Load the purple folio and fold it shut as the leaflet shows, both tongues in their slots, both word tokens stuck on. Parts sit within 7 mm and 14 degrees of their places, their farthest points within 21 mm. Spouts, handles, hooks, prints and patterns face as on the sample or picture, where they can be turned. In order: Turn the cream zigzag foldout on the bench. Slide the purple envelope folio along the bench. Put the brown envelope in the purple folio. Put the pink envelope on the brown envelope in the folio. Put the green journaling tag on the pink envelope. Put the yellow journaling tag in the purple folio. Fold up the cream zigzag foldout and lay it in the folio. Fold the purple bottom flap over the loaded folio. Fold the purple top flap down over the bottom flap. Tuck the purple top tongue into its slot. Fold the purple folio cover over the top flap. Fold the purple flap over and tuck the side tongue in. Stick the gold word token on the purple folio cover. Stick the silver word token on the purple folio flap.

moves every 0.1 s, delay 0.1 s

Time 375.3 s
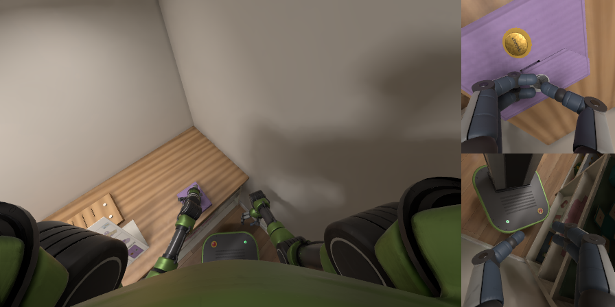C558 R529761288455582465411460521044t500469645i512530647m488530646e557654247 L452728320496597525484474595005t500512629i512490631m488490630e438648210

L500502499489500498500t500499500i500501500m500499500
L500502501486500498500i500500501
L500502501486500498500t500502501i500496501m500497501
L501502499486500498500t500503501
L501503498487500498500t500506502i500495500m500496501
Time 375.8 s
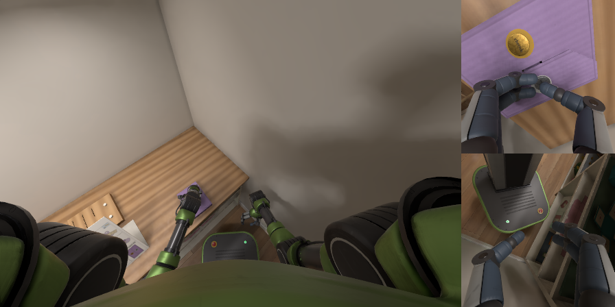C558 R529761288455582465411460521044t500469645i512530647m488530646e557654247 L452729320498600509484490598004t500511628i512489631m488489630e442650217

L501503497488500498500t500507502m500496500
L501503496489500498500t500509503i500496500m500496500
L501503496490500498500t500511504i500496500m500496500
L501503496492500499500t500511504
Lt500510505
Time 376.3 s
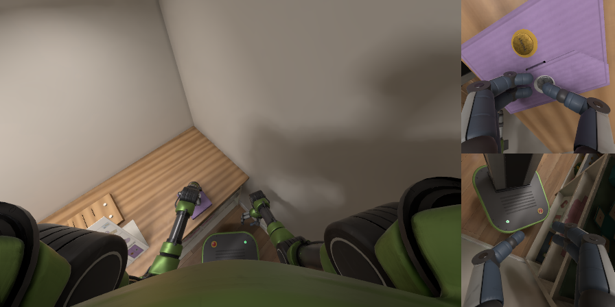C558 R529761288455582465411460521044t500469645i512530647m488530646e557654248 L453728318501600493484507598015t500516627i512484631m488484631e443651222

L500502498497500500500t500514505i500496500m500495500
L500498499t500515505i500495500
L500491500500500500500t500515505
L499481501503500501500t500512504
L499472502507500501500t500505502
